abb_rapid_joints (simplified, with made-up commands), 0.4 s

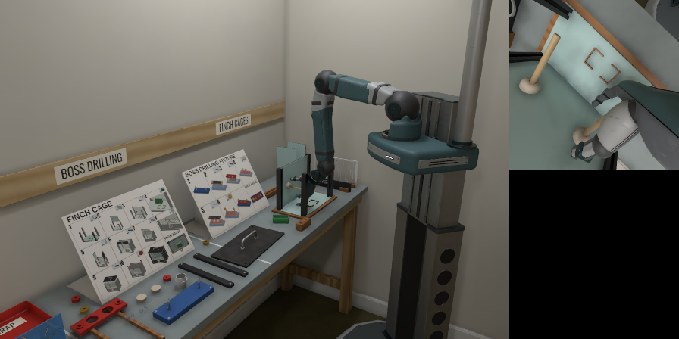R joints 61 73 115 -50 167, 300 -449 101, 59 -79 -19, -24 6 -97, 94, tips 15 2 124, 21 93 125, 5 130 119. Torso joints 859. Base. Camera 890 1299 798, -21 -93 -31, -97 23 -2
MoveAbsJ [61.1,72.9,114.7,-50.0,167.1], v10, fine, tool0;
g_MoveTo 94.0;
Set_thumb [15.4,2.5,124.1];
Set_index [21.3,93.4,125.2];
Set_middle [4.7,129.6,119.2];
Set_torso [858.9];
Set_base [0.0,0.0,0.0];

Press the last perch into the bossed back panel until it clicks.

MoveAbsJ [61.1,73.1,114.2,-49.5,167.0], v10, fine, tool0;
g_MoveTo 96.0;
Set_thumb [15.5,2.4,124.1];
Set_index [20.7,92.9,124.9];
Set_middle [0.8,151.9,101.5];
